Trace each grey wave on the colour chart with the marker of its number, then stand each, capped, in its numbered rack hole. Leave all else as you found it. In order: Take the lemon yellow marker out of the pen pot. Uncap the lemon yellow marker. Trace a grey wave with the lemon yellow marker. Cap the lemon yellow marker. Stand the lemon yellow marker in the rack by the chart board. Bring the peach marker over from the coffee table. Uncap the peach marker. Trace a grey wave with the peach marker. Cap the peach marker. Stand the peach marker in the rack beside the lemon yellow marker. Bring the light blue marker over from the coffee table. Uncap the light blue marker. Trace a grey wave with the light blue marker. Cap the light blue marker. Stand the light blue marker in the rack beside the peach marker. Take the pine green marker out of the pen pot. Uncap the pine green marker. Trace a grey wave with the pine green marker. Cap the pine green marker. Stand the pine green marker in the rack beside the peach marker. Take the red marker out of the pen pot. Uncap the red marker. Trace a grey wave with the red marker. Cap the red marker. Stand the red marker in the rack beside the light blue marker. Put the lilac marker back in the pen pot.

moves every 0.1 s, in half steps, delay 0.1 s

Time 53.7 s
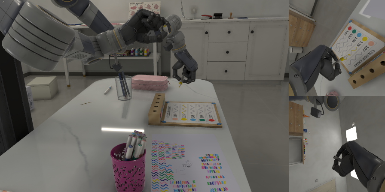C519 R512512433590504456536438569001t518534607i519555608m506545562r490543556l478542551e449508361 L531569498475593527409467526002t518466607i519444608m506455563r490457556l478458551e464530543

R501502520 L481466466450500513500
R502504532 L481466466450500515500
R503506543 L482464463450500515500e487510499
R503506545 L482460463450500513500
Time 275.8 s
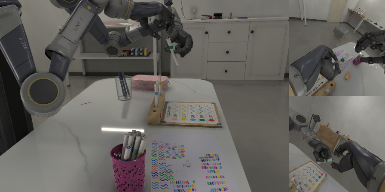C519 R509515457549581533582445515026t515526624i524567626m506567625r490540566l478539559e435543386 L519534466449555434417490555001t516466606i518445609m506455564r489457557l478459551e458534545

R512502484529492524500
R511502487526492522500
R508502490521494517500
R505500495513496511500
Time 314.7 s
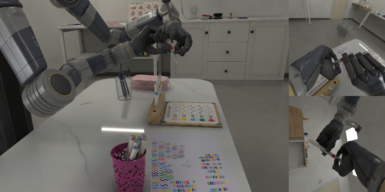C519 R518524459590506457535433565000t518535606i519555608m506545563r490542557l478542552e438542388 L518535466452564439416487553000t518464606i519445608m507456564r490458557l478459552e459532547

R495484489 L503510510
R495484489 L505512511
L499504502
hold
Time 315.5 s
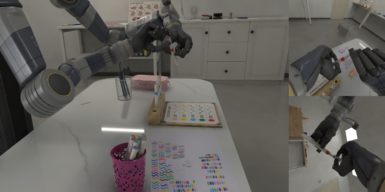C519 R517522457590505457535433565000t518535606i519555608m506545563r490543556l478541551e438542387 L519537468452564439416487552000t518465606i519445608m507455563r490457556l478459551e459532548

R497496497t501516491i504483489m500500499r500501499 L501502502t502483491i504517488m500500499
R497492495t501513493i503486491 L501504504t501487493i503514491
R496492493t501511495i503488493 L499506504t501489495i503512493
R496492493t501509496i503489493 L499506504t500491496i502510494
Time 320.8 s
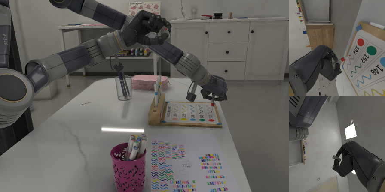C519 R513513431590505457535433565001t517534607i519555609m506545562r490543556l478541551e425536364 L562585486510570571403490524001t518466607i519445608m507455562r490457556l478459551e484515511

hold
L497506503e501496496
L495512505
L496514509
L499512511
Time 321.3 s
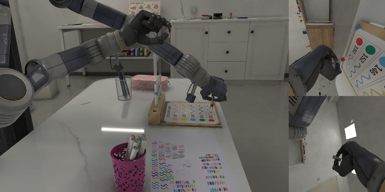C519 R513513431590505457535433565001t517534607i519555609m506545562r490543556l478541551e425536364 L562587487510570571403490524001t518466607i519445608m507455562r490457556l478459551e484515511

L500506506
L499502502
hold
hold
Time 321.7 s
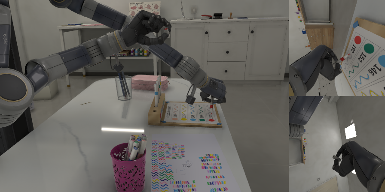C519 R513513431590505457535433565001t517534607i519555609m506545562r490543556l478541551e425536364 L562588488510570571403490524001t518466607i519445608m507455562r490457556l478459551e483516511

hold
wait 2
L493498498
L489500497
L488500503
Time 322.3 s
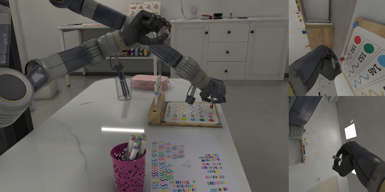C519 R513513431590505457535433565001t518534607i519555609m506545562r490543556l478541551e425536364 L562588488510570570403490524001t518466607i519445608m507455562r490457556l478459551e483516512

L489498513
L491498515
L495498514t499494497
L500498515
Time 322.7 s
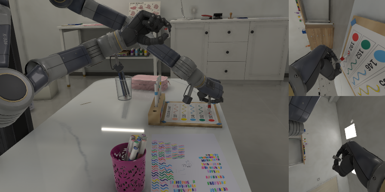C519 R513513431590505457535433565001t518534607i519555609m506545562r490543556l478541551e425536364 L559589489510570570403490524001t519466607i519445608m507455562r490457556l478459551e483516515

L503500512
L507500511
L509498510
L508496506
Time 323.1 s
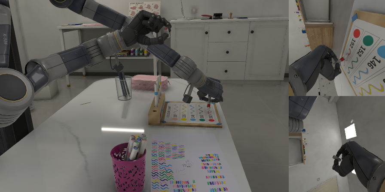C519 R513513431590505457535433565001t518534607i519555609m506545562r490543556l478541551e425536364 L560589492510570570403490524001t518466607i519445608m507455562r490457556l478459551e483517517

hold
hold
hold
hold
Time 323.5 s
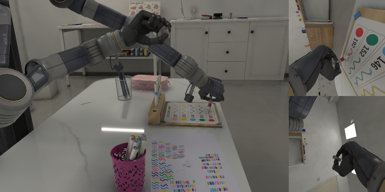C519 R513513431590505457535433565001t518534607i519555609m506545562r490543556l478541551e425536364 L561589493510570571403490524001t517466607i519445608m507455562r490457556l478459551e483516516

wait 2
L503500503
L510500508
L509498510
L505498511
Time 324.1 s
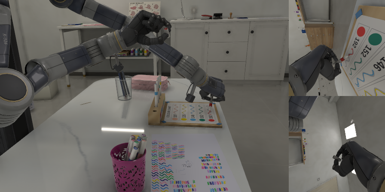C519 R513513431590505457535433565001t518534607i519555609m506545562r490543556l478541551e425536364 L563589494510570571403490524001t517466607i519445608m507455562r490457556l478459551e483516516

L501498510
L497498513
L493498514
L491498513
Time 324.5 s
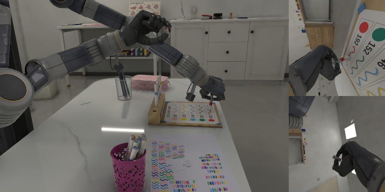C519 R513513431590505457535433565001t518534607i519555609m506545562r490543556l478541551e425536364 L563589496510570570403490524001t517466607i519445608m507455562r490457556l478459551e483516518

L489498513
L489498513
hold
hold
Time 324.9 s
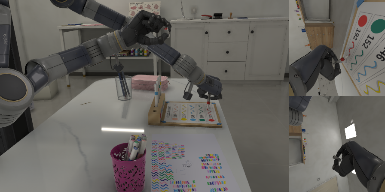C519 R513513431590505457535433565001t518534607i519555609m506545562r490543556l478541551e425536364 L561589499510570570403490524001t517466607i519445608m507455562r490457556l478459551e482517522

hold
hold
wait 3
L500500506
L501500510
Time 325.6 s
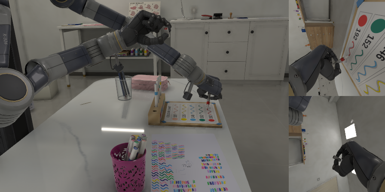C519 R513513431590505457535433565001t518534607i519555609m506545562r490543556l478541551e425536364 L561589499510570570403490524001t517466607i519445608m507455562r490457556l478459551e482517522

L503498512
L505498511
L507498511
L508498508
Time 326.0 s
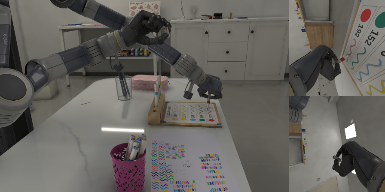C519 R513513431590505457535433565001t518534607i519555609m506545562r490543556l478541551e425536364 L562589501510570571403490524001t517466607i519445608m507455562r490457556l478459551e482517523

L508498508
L508498508
L510498508
L508498508
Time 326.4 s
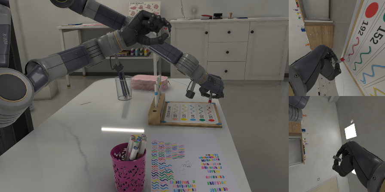C519 R513513431590505457535433565001t518534607i519555609m506545562r490543556l478541551e425536364 L565589503510570570403490524001t517466607i519445608m507455562r490457556l478459551e482517523

L505498511
L501498510
L500500506
hold
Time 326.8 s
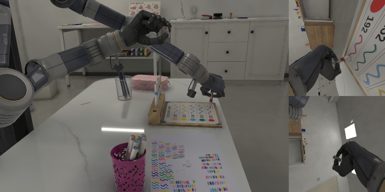C519 R513513431590505457535433565001t518534607i519555609m506545562r490543556l478541551e425536364 L566588505510570570403490524001t517466607i519445608m507455562r490457556l478459551e482516523

hold
L498498499
hold
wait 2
L495498503e503494503
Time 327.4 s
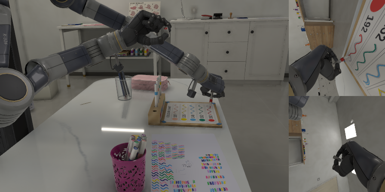C519 R513513431590505457535433565001t518534607i519555609m506545562r490543556l478541551e425536364 L566589505510570570403490524001t517466607i519445608m507455562r490457556l478459551e482516523

L492498508
L490498511
L491498513
L491500513
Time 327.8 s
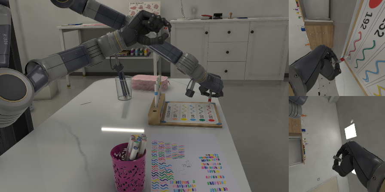C519 R513513431590505457535433565001t518534607i519555609m506545562r490543556l478541551e425536364 L565589507510570570403490524001t517466607i519445608m507455562r490457556l478459551e482516526

L491500513
L493498512
L497498511
L501498512
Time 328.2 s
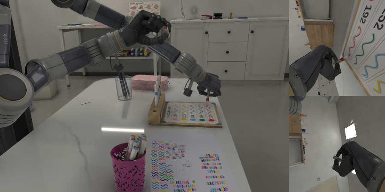C519 R513513431590505457535433565001t518534607i519555609m506545562r490543556l478541551e425536364 L563589509510570570403490524001t517466607i519445608m507455562r490457556l478459551e481516529

L505498511
L509498510
L508496506
L503490497
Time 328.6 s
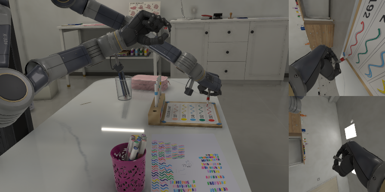C519 R513513431590505457535433565001t518534607i519555609m506545562r490543556l478541551e425536364 L565589512510570571403489524001t517466607i519445608m507455562r490457556l478459551e481516530

L498484492
L496476493
L498472499
L498480501
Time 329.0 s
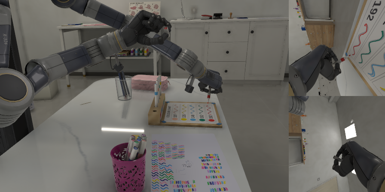C519 R513513431590505457535433565001t518534607i519555609m506545562r490543556l478541551e425536364 L565585511510570570403490524001t517466607i519445608m507455562r490457556l478459551e481515530

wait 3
L498498501
hold
hold
L497500488
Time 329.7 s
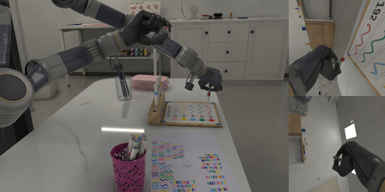C519 R513513431590505457535433565001t518534607i519555609m506545562r490543556l478541551e425536364 L565583511510570571403490524001t517466607i519445608m507455562r490457556l478459551e481514531

L495502474
L493504458
L495506448
L494506444e510498450
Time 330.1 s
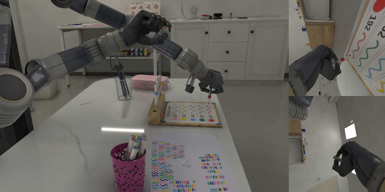C519 R513513431590505457535433565001t518534607i519555609m506545562r490543556l478541551e425536364 L564584504510570570403489524001t517466607i519445608m507455562r490457556l478459551e482515527

L492506446e508496450
L495502456
L494504469
L496506485
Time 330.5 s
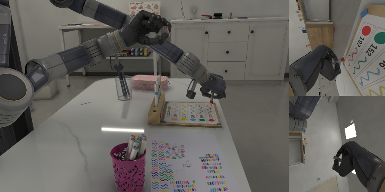C519 R513513431590505457535433565001t518534607i519555609m506545562r490543556l478541551e425536364 L563586493510570571403490524001t517466607i519445608m507455562r490457556l478459551e484515517

L499508498
L502510506
L501510510
L500506508
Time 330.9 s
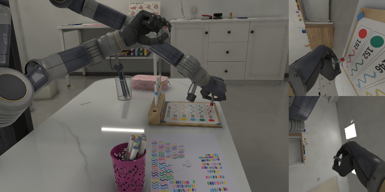C519 R513513431590505457535433565001t518534607i519555609m506545562r490543556l478541551e425536364 L563588493510570571403490524001t517466607i519445608m507455562r490457556l478459551e483516515

hold
hold
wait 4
L501498504
L503498505
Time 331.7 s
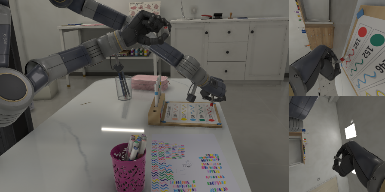C519 R513513431590505457535433565001t518534607i519555609m506545562r490543556l478541551e425536364 L564589493510570570403490524001t517466607i519445608m507455562r490457556l478459551e483516515

L504498507
L500498508
L497498511
L494498510
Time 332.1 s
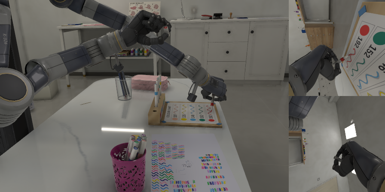C519 R513513431590505457535433565001t518534607i519555609m506545562r490543556l478541551e425536364 L564589495510570570403490524001t517466607i519445608m507455562r490457556l478459551e483516516

L494492502
L494484493
L496474493
L499472498
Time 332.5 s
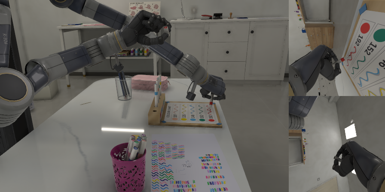C519 R513513431590505457535433565001t518534607i519555609m506545562r490543556l478541551e425536364 L564587495510570570403490524001t517466607i519445608m507455562r490457556l478459551e483516518

L500480500
hold
hold
hold
